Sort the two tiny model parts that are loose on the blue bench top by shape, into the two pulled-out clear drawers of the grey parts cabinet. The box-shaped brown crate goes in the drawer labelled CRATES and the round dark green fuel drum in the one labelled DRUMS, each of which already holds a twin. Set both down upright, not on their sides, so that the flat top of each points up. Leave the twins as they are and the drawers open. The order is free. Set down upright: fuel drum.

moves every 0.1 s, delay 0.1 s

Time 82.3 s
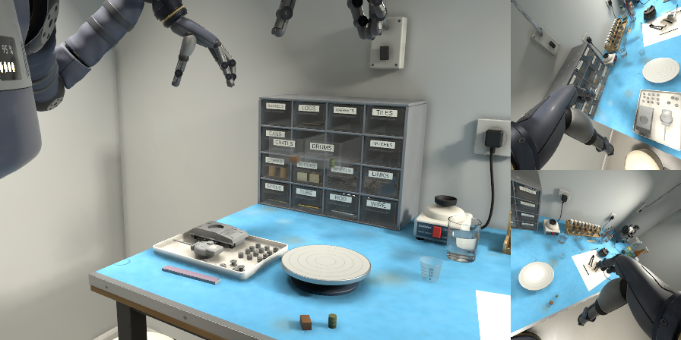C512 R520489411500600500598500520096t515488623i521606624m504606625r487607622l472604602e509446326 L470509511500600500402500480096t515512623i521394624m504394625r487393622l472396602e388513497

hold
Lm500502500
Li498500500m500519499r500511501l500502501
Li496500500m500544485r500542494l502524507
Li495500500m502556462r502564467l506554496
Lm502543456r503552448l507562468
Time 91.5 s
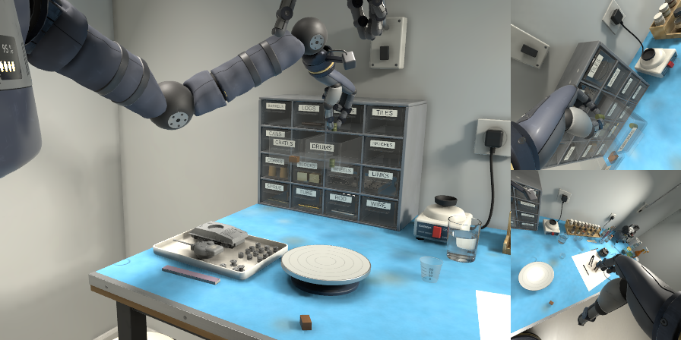C512 R520489411500600500598500520096t515488623i521606624m504606625r487607622l472604602e509446326 L544533524491597523419506441001t515465624i516443625m507455563r490457556l478458550e457520484

L500502501500500500500
L500501500
hold
hold
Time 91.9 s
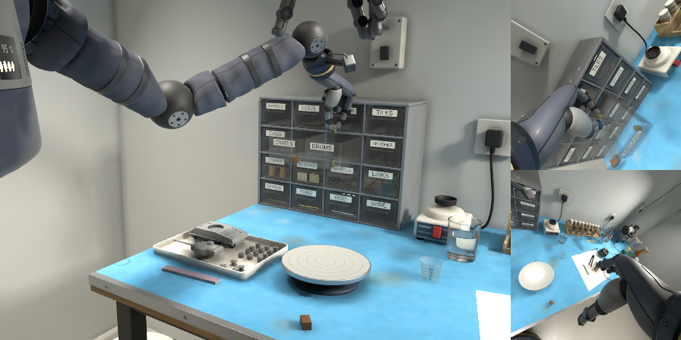C512 R520489411500600500598500520096t515488623i521606624m504606625r487607622l472604602e509446326 L544534525491597523420506441001t515465624i516443625m507455563r490457556l478458550e457520484

hold
L500503499
L499507499501500500500
L499513499
L499519500
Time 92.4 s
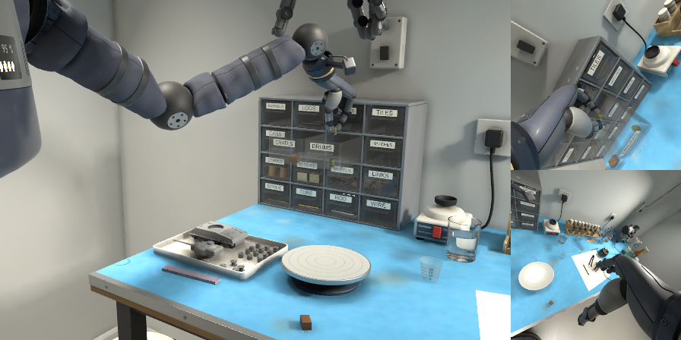C512 R520489411500600500598500520096t515488623i521606624m504606625r487607622l472604602e509446326 L544536525491597524419507441001t515465624i516443625m507455563r490457556l478458550e456521483

L499525500
L499527500
L499524499
L500518499
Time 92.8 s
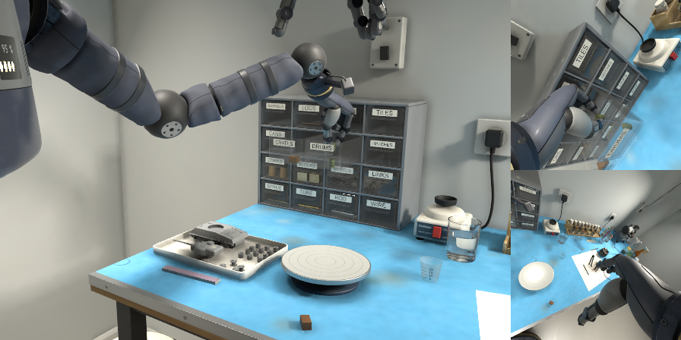C512 R520489411500600500598500520096t515488623i521606624m504606625r487607622l472604602e509446326 L544547525490597524419507441001t515465624i516443625m507455563r490457556l478458550e453526482

L500511500
L500505500
hold
Lt500494498i501506498
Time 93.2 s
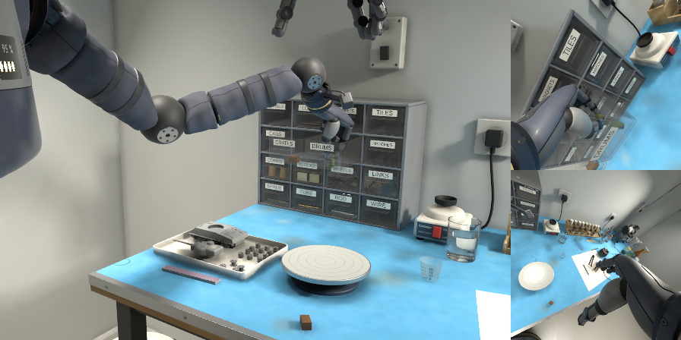C512 R520489411500600500598500520096t515488623i521606624m504606625r487607622l472604602e509446326 L544551525491597524420507441001t515465624i516443625m507455563r490457556l478458550e453527481

Lt500498499i500502499
L500501500t500501500i500499500
Lt500502500i500498500
Lt500502500i499497500
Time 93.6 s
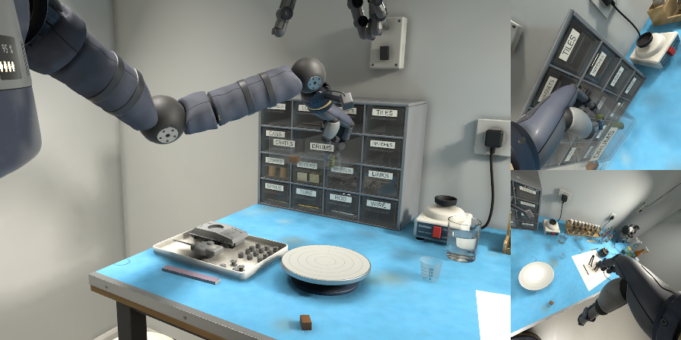C512 R520489411500600500598500520096t515488623i521606624m504606625r487607622l472604602e509446326 L544552525491597524420507441003t515466624i516441625m507455563r490457556l478458550e453527481

hold
Lm500500501r500501501l500500501
Lt501501500i500498500m500501505r500502504l500502504
Lt500502500i500498500m500501504r500501503l501503504
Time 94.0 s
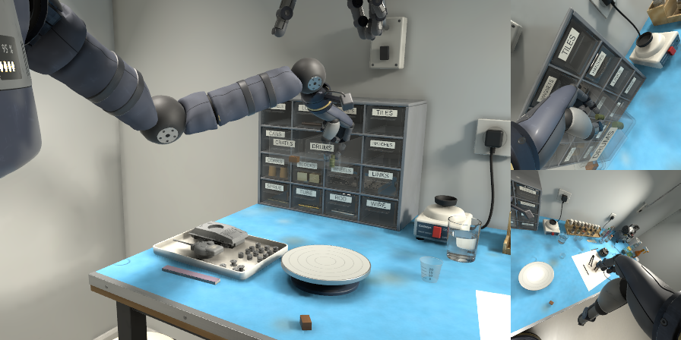C512 R520489411500600500598500520096t515488623i521606624m504606625r487607622l472604602e509446326 L544552525491597524420507441006t515468624i515438625m507455564r490458557l478459552e453527481

Lt500502501m500501507r500502506l501501503
Lr500500504l501500502
L500499499r500500504l500500502
L500495499i500499500m499499503r500499503
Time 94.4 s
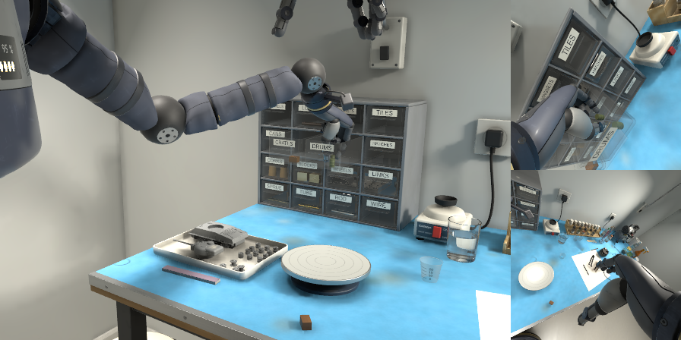C512 R520489411500600500598500520096t515488623i521606624m504606625r487607622l472604602e509446326 L544552525491597524420507441009t515470624i516437625m507457571r490459563l478460556e453527481

L500490500m500500502r500500502l500500502
L500482500m500500502r500500502
L500474500m500500502r500501501l501500502
L499467499r500501501
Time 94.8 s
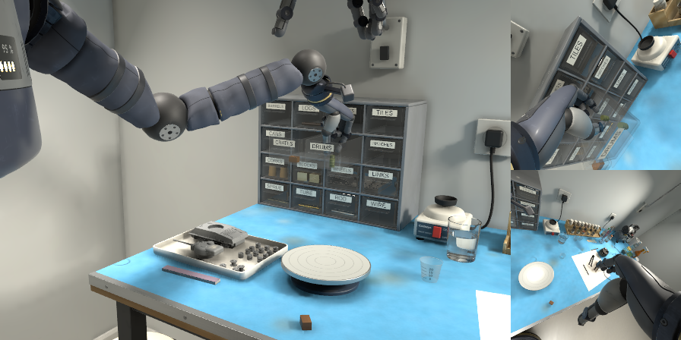C512 R520489411500600500598500520096t515488623i521606624m504606625r487607622l472604602e509446326 L544544524491597524419507441009t515470624i516436625m507457573r490459565l478460558e454524482

L498465497r500501501
L497470489l500500501
L496479479500502500500t500503500i499498500
L493491467500504501500
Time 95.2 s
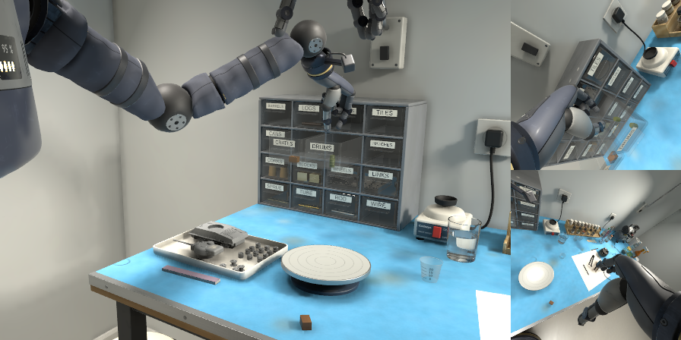C512 R520489411500600500598500520096t515488623i521606624m504606625r487607622l472604602e509446326 L543531520491597525419507442010t515471625i515435625m506456574r490460566l479461559e456522483

L490502458500506501500
L489511452500507501500
L488517450500507501500
L488520449500508501500
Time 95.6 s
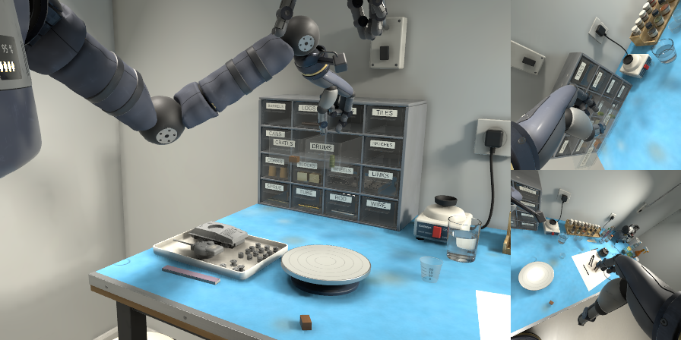C512 R520489411500600500598500520096t515488623i521606624m504606625r487607622l472604602e509446326 L538535500493596526413507450013t515473625i515434625m506456574r490460566l479460559e451530480

L489522449500508500500
L489522450500508500500e488518491
L488521450499508501500e489516491
L488521451499508501500
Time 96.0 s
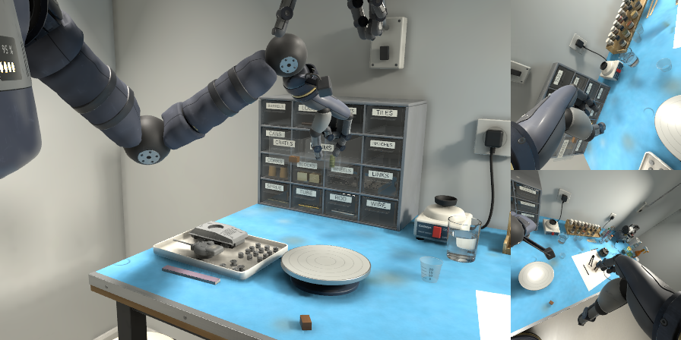C512 R520489411500600500598500520096t515488623i521606624m504606625r487607622l472604602e509446326 L533544477496596527408507462013t515473625i515434625m506456574r490460566l479460559e445538476

L489521451500508501500
L489521450500508501500
L489521450499508501500
L489522451499508501500
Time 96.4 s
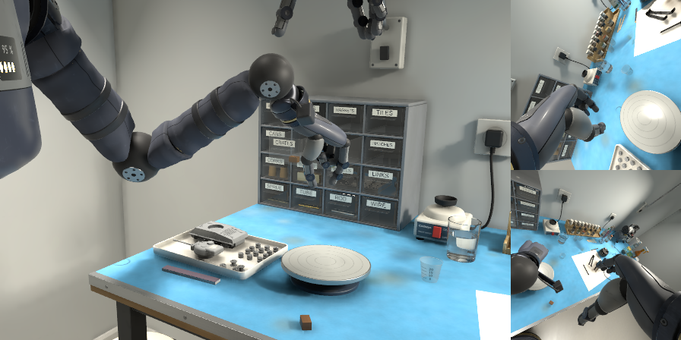C512 R520489411500600500598500520096t515488623i521606624m504606625r487607622l472604602e509446326 L528554455498596527404506473013t515473625i515434625m506456574r490460566l479460559e442545469

L488522451500508500500
L488521451500508500500
L489520451500508501500
L489521452500508501500
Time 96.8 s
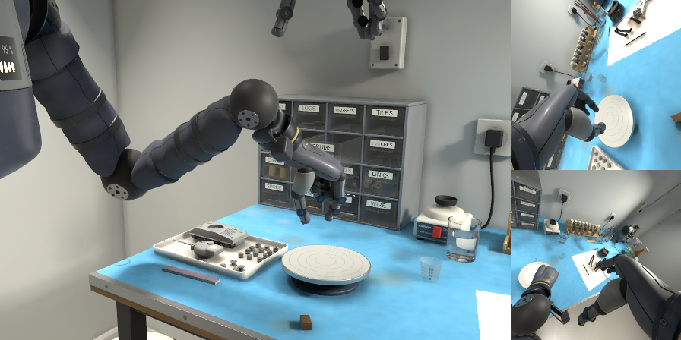C512 R520489411500600500598500520096t515488623i521606624m504606625r487607622l472604602e509446326 L523563434501596527401505485013t515473625i515434625m506456574r490460566l479460559e440551461

L489523454500507500500e496510483
L491526461500506500500
L493527469500504500500
L494527478499502501500
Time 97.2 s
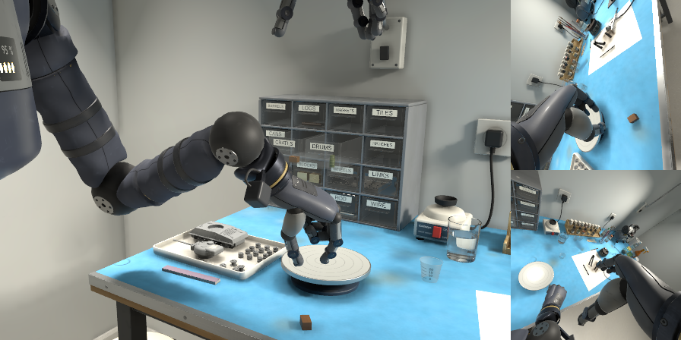C512 R520489411500600500598500520096t515488623i521606624m504606625r487607622l472604602e509446326 L519574416503596528400505494013t515473625i515434625m506456574r490460566l479460559e437556453

L496525485
L498518491
L499510495
L500505498
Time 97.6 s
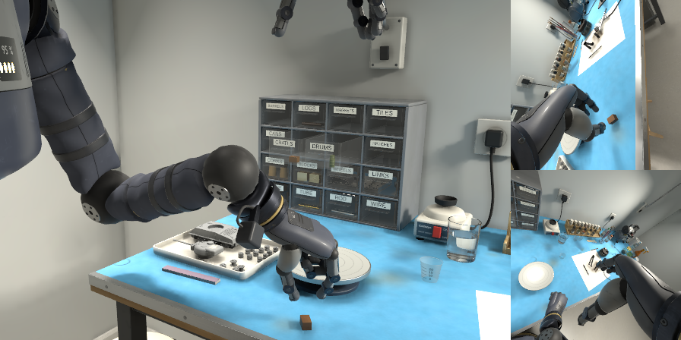C512 R520489411500600500598500520096t515488623i521606624m504606625r487607622l472604602e509446326 L518582411503596527400504495013t515473625i515434625m506456574r490460566l479460559e435557450

hold
hold
L499500500
hold
hold
